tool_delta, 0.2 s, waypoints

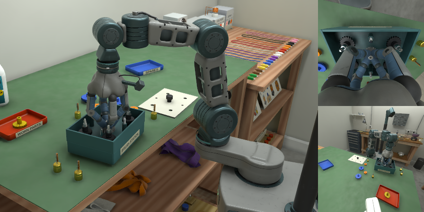R -121 524 956, -1 100 0, -92 -1 -39, 6, tips 0 -13 155, 12 0 157, 0 12 156, -13 0 156. Base. Camera 1653, 2 44 90, 100 -5 0

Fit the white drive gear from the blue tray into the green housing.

R500500508501500500494t500518489i470502479m500472480r530502479 B500500500
